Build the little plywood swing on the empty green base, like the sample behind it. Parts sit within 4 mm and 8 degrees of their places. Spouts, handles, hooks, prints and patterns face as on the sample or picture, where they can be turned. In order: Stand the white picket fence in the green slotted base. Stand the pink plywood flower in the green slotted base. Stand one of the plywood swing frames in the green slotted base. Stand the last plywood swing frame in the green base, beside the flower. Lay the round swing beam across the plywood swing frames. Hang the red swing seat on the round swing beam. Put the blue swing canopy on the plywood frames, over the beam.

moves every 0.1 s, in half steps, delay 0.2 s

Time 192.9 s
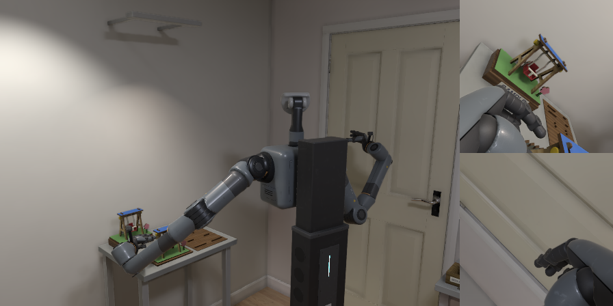C510 R664568757423497563563480575096t517487622i529606623m506607625r482607621e649647672 L415664643570509571570474434012t517473624i525434625m506456575r487460567e475614580

L516498513
L510500510
L507500507
L504500504
hold
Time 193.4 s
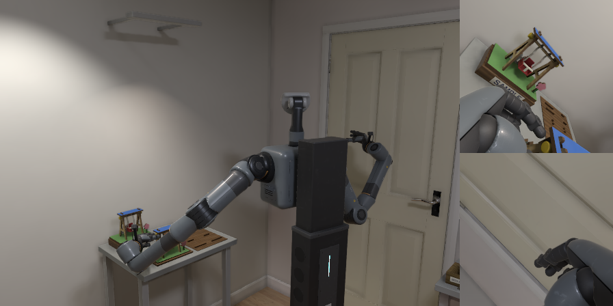C510 R665568757423497563563480575096t517487622i529606623m506607625r482607621e649647672 L419664646570510570570474434012t517473624i525434625m506456575r487460567e476613578

R500500500
hold
Lt500497500i500503500
Lt500495500i499505500
Lt500495500i499506500
Lt500495500i499506500
Lt500496500i499506500
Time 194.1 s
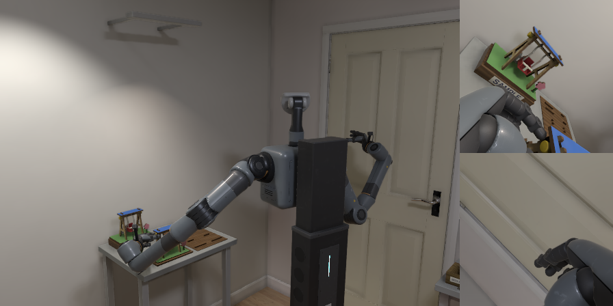C510 R665568757423497563563480575096t517487622i529606624m506607625r482607621e649647672 L419664647570510570570474434006t517470624i525438625m506456575r487460567e477613577

Lt500496500i499506500
Lt501496499i500506498
Lt502486495i499515493m500500497r500500498
Lt503475490i498524487r500500497
Lt504472488i498526486m500500497
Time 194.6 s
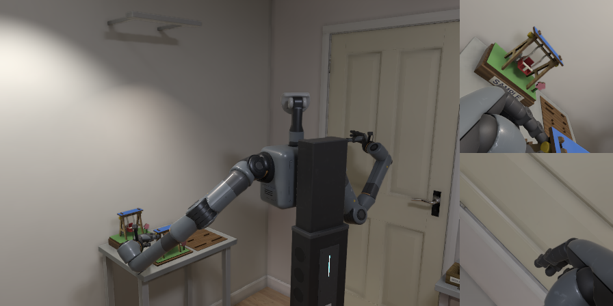C510 R665568757423497563563480575096t517487622i529606624m506607625r482607621e649647672 L419664647570510570570474434001t516467624i524443625m506456575r487460566e477613577

Lt504481493i498519491m500500497r500500497
L500498500t503494498i499507497m500500497r500500497
L500496500t504496499i500505498m500500497r500500497
Lt503503503i501491503m500500505r500500504
Lt502502503
